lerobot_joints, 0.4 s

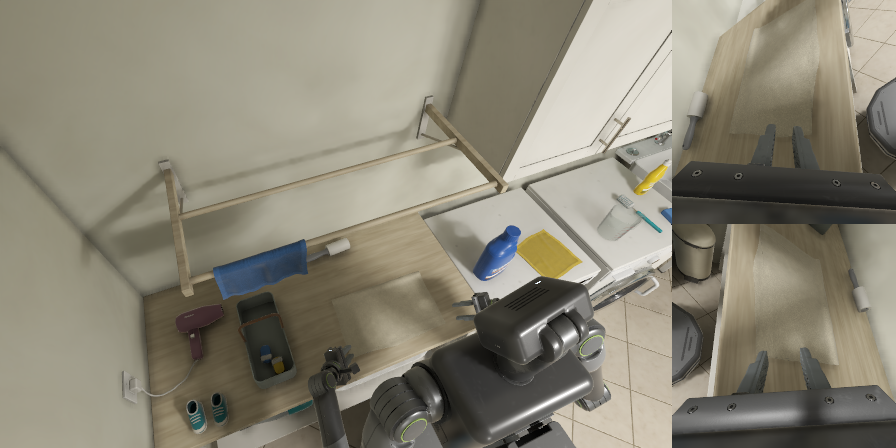R joints -24 23 122 62 -62 75, 336 -213 97, 46 62 -63, 81 0 59, 40. L joints -23 26 120 64 -61 75, 346 224 96, 46 -62 -63, -81 0 -59, 21. Torso joints 915. Camera -26 418 1360, 57 -23 -79, -37 -93 0
{"right_j1.pos": -24.1, "right_j2.pos": 23.3, "right_j3.pos": 121.8, "right_j4.pos": 62.4, "right_j5.pos": -62.4, "right_j6.pos": 75.1, "right_grip.pos": 36, "left_j1.pos": -22.5, "left_j2.pos": 25.6, "left_j3.pos": 119.9, "left_j4.pos": 64.5, "left_j5.pos": -61.5, "left_j6.pos": 75.5, "left_grip.pos": 19, "t1.pos": 915.1}

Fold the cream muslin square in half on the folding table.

{"right_j1.pos": -9.5, "right_j2.pos": 25.0, "right_j3.pos": 132.0, "right_j4.pos": 50.7, "right_j5.pos": -88.1, "right_j6.pos": 105.7, "right_grip.pos": 45, "left_j1.pos": -9.6, "left_j2.pos": 27.8, "left_j3.pos": 131.2, "left_j4.pos": 52.7, "left_j5.pos": -86.2, "left_j6.pos": 106.3, "left_grip.pos": 45, "t1.pos": 915.0}
